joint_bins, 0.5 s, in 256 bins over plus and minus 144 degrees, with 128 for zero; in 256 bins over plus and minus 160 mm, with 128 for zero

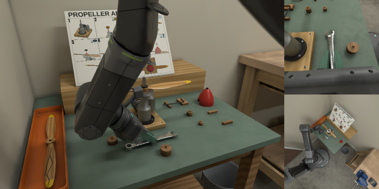R joints -48 66 83 -33 70 -23, 478 214 21, 4 -71 -70, -100 -6 0, 13. Torso joints 494. Base. Camera 17 411 396, 85 -32 -42, -35 -94 -1

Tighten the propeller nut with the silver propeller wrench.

128 127 128 128 129 127 0 128 128 128 128
